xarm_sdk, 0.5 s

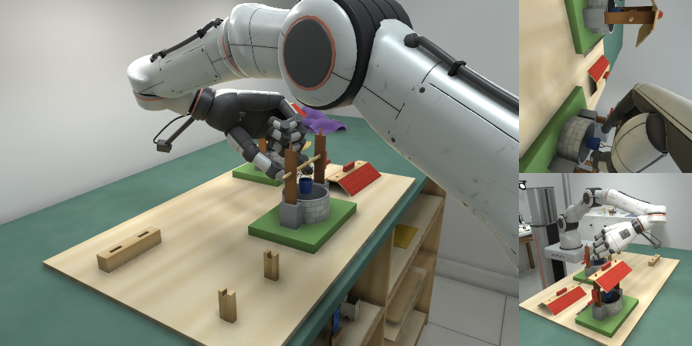R 538 -342 108, -81 6 -58, -9 -100 1, 20, tips 22 37 177, 21 96 179, 9 62 105, -14 58 94, -30 56 85. Base. Camera 211 282 361, 51 -79 -34, -84 -54 -2
arm.set_servo_cartesian([538.5, -341.7, 107.6, 178.9, 54.7, -5.9])
arm.set_gripper_position(128)
arm.move_thumb(21.5, 37.2, 176.8)
arm.move_index(21.5, 95.6, 178.5)
arm.move_middle(9.3, 62.3, 105.1)
arm.move_ring(-13.8, 57.6, 93.9)
arm.move_little(-29.9, 55.5, 84.6)
base.move(0.0, 0.0, 0.0)

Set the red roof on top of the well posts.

arm.set_servo_cartesian([546.0, -341.4, 112.1, 178.9, 54.8, -5.9])
arm.set_gripper_position(147)
arm.move_thumb(21.6, 35.3, 176.8)
arm.move_index(21.3, 97.6, 178.5)
arm.move_middle(9.2, 62.3, 105.2)
arm.move_little(-30.2, 55.4, 84.0)
base.move(0.0, -0.2, 0.0)
